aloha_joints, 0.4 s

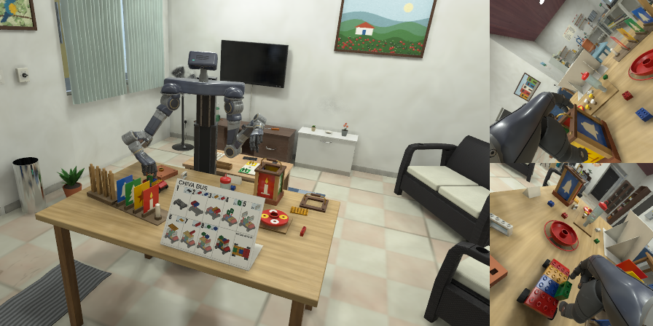R joints 46 42 -47 77 64 -90 -63, 514 -225 98, 0 0 -100, 35 94 0, 30, tips 15 15 124, 15 78 125, 6 43 72, -10 40 63, -21 39 56. L joints 47 7 21 134 57 -101 -56, 347 371 243, 46 15 -88, -87 28 -41, 80, tips 15 1 124, 24 -94 125, 6 -94 126, -10 -40 66, -22 -39 59. Torso joints 599. Base. Camera 2254 366 906, -93 -3 -37, -5 100 6
[0.827, 0.121, 0.364, 2.334, 0.996, -1.760, -0.972, 0.83, 0.015, 0.001, 0.124, 0.024, -0.094, 0.125, 0.006, -0.094, 0.126, -0.010, -0.040, 0.066, -0.022, -0.039, 0.059, 0.796, 0.737, -0.821, 1.338, 1.124, -1.570, -1.097, 0.31, 0.015, 0.015, 0.124, 0.015, 0.078, 0.125, 0.006, 0.043, 0.072, -0.010, 0.040, 0.063, -0.021, 0.039, 0.056, 0.599, 0.000, 0.000, 0.000]

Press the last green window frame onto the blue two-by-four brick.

[0.827, 0.121, 0.364, 2.334, 0.995, -1.760, -0.972, 0.84, 0.015, 0.001, 0.124, 0.024, -0.095, 0.125, 0.006, -0.094, 0.126, -0.010, -0.040, 0.066, -0.021, -0.039, 0.059, 0.786, 0.776, -0.798, 1.373, 1.146, -1.619, -1.044, 0.32, 0.015, 0.015, 0.124, 0.015, 0.078, 0.125, 0.006, 0.043, 0.074, -0.010, 0.040, 0.066, -0.022, 0.039, 0.059, 0.599, 0.000, 0.000, 0.000]
